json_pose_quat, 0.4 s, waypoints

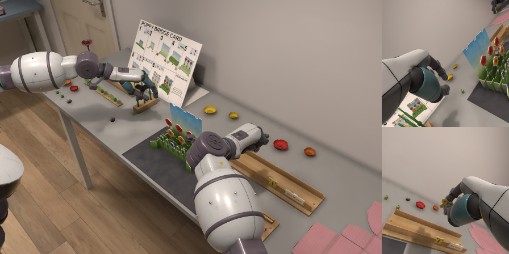R 865 3 167, 47 6 -88, 88 8 47, 0, tips 28 78 139, 30 95 156, 9 55 93. L 721 492 151, 35 -13 -93, -86 34 -38, 0, tips 24 -60 149, 30 -96 155, 8 -54 93. Base. Camera 322 -577 922, 37 67 -64, 85 -52 -4
{"right": {"position": [0.865, 0.003, 0.167], "rotation": [0.157, 0.654, 0.717, 0.184], "gripper": 0.000, "thumb": [0.028, 0.078, 0.139], "index": [0.030, 0.095, 0.156], "middle": [0.009, 0.055, 0.093]}, "left": {"position": [0.721, 0.492, 0.151], "rotation": [0.110, -0.554, 0.810, -0.159], "gripper": 0.000, "thumb": [0.024, -0.060, 0.149], "index": [0.030, -0.096, 0.155], "middle": [0.008, -0.054, 0.093]}, "base": [0.000, 0.000, 0.000]}

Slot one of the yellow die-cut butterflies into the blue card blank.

{"right": {"position": [0.827, 0.096, 0.187], "rotation": [0.157, 0.655, 0.717, 0.181], "gripper": 0.001, "thumb": [0.030, 0.085, 0.134], "index": [0.030, 0.089, 0.156], "middle": [0.009, 0.054, 0.092]}, "left": {"rotation": [0.111, -0.558, 0.807, -0.159], "index": [0.030, -0.095, 0.155]}}
